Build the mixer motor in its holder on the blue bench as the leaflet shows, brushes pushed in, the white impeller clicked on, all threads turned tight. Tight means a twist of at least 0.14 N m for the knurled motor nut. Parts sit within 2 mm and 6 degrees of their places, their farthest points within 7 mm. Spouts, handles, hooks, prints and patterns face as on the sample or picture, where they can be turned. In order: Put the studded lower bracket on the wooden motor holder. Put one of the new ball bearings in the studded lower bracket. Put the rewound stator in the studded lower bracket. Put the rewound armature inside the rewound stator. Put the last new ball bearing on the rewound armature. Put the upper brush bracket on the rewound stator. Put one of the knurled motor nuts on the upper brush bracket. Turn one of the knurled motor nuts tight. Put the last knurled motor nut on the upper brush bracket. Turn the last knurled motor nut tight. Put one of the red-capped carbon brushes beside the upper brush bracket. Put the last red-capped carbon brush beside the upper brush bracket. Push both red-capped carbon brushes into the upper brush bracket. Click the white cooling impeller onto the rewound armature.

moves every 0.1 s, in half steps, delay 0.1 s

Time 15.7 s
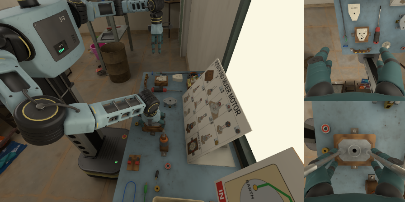C544 R489641357501596529600501493073t519456631i519545631m481552631r481448631e430560300 L500591464500600500486500401112t519566631i519434631m481434631r481566631e441545512

Rt500496500i500503499m500503500r500497500
Rt500497500m500499500r500501500
Rt500496500i500506500m500496500r500504500
Ri500504501m500497500r500503500
hold
hold
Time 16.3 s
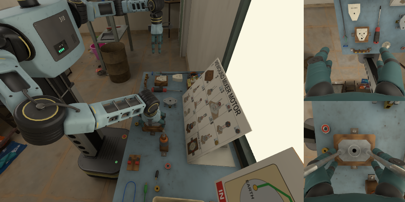C544 R489641357501596529600501493084t519450631i519550630m481551631r481449631e430560300 L500591464500600500486500401112t519566631i519434631m481434631r481566631e441545512

Rt500499500
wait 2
R497480499
R497456499
R497428499
R498406501
R498394501
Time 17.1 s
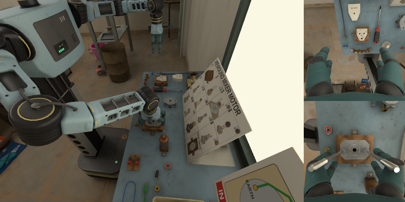C544 R489635357502596529600500493086t519449631i519551631m481551631r481449631e429557299 L500591464500600500486500401112t519566631i519434631m481434631r481566631e441545512

R498390501e501450484
R497404499
R497420499
R497448499
hold
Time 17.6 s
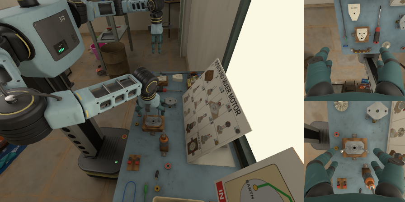C544 R489616357502596529600500493086t519449631i519551631m481551631r481449631e428549295 L500591465500600500486500401112t519566631i519434631m481434631r481566631e441544512

hold
hold
hold
hold
R490484485494500501500
R482468467487500502500
